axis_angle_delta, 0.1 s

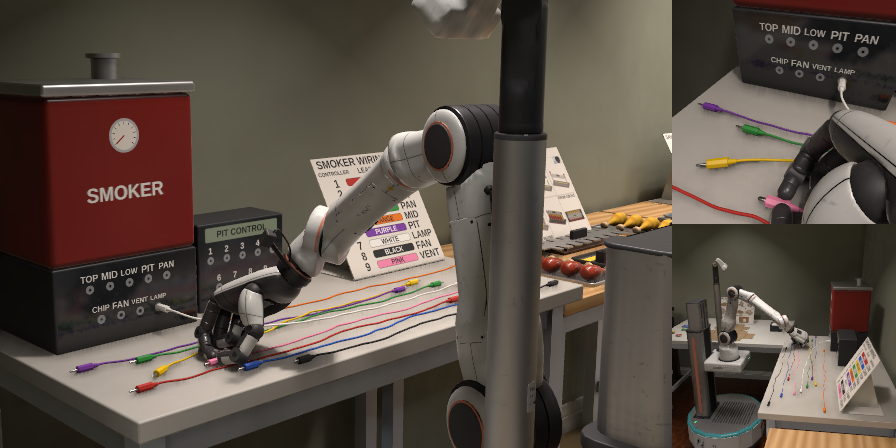R 615 46 -1, -8 51 -85, 100 4 -7, 0, tips 25 50 154, 27 77 157, 9 62 92, -14 59 82, -31 59 74. Base. Camera -614 939 522, 71 -68 -18, -69 -72 0

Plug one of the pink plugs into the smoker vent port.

position: 0.1 0.0 0.7; rotation: 1.00 -0.04 0.00 0.1; gripper: 0.0; thumb: 0.1 0.8 -0.3; index: 0.2 -0.7 -0.4; middle: 0.0 0.1 -0.3; ring: 0.0 0.2 -0.2; little: 0.0 0.1 -0.2
base: 0.0 0.0 0.0
